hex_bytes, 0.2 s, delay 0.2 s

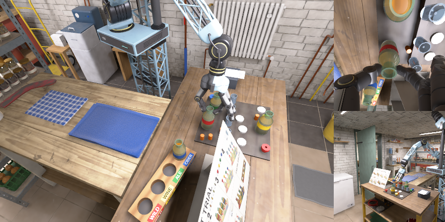R 148 626 566, -9 97 -22, 93 0 -36, 27, tips 0 -27 175, 30 103 173, 0 23 177, -30 100 174. Base. Camera 776, -6 74 67, 100 8 0

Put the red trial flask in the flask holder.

64F66E75A8008067C0EBB8008008008008008008008008008007EB805800800800
